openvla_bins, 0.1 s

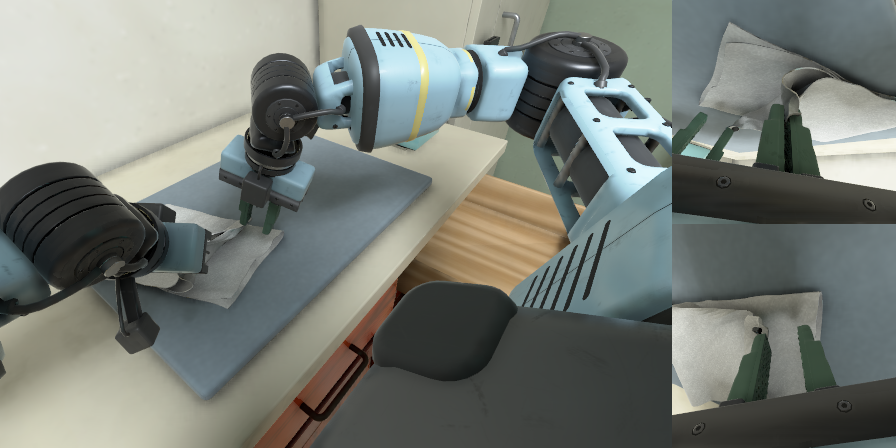R -118 -5 538, -29 63 72, 92 39 3, 26. L -195 46 464, -2 21 98, -100 -3 -1, 3. Head -52 40. Camera 1300, 0 -77 -64

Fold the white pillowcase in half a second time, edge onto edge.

126 132 124 117 133 125 39 127 128 128 132 130 124 13 128 128
